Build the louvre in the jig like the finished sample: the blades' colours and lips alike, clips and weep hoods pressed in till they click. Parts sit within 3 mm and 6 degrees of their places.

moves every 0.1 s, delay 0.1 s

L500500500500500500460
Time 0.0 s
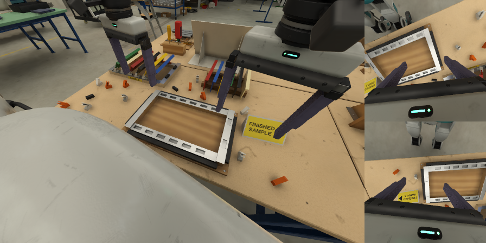C552 R540558296500600500418500557128e594500245 L462563350500600500418500557128e399500309 E535552

R508497495 L491497501500498500460
R520492488 L477492503500496500460
R533491479 L462492504501488501460
R545494471 L449495506501477502460
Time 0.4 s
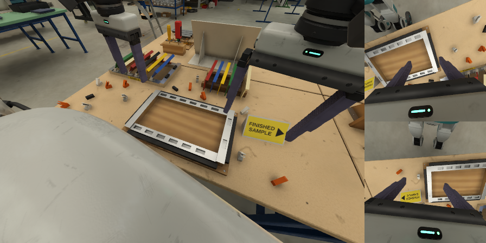C552 R546556292500600500418500557128e598500242 L455561351500600500415500552083e396503308 E535552

R543498473 L454499505501474502467
R531500481e519504473 L469501503500479502500
R523500486e512502480 L477501503500484502500e495527503
R520500487e511503482 L479501502500486502500e497524502
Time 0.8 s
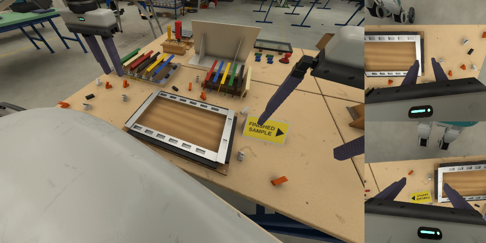C552 R562555282500600501418499557128e610502227 L438560353499600501402499522042e387519305 E535552

R520500487 L481501502501486502500e495507495
R527500483 L476500502501481502500e490478479
R541500475 L464500503502472502500e488453462
R550500468 L454501504502465502500e492451459
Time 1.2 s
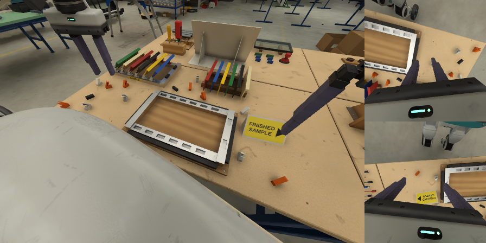C552 R574555275500600500418500557128e616504218 L428561354497600502400497495042e385521301 E535552

R553500466 L452500505503463501500e495468467
R553500467 L452500507504463501500
R553500467 L452500507504464501500
R553504467 L452500506504464502500
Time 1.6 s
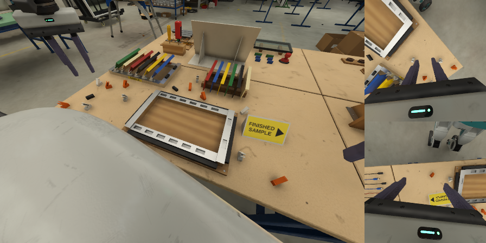C552 R597555261499600501418499557128e623512197 L407561356494600503419497442042e382506287 E535552

R551513468 L453500506504463502500
R543527474 L453501506504463501500
R529543483e498517471 L452501506505464501500
R516549491e498515480 L452501506505464501500
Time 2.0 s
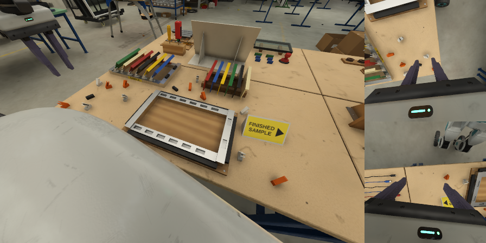C552 R617564248499600500418499557128e624521180 L386562359491599505463501407042e381503282 E535552

R506541496 L452501506505464501500
R501528500 L453503506506464501500
R500512501 L454507507506464501500
R500502500 L457515507506464500500
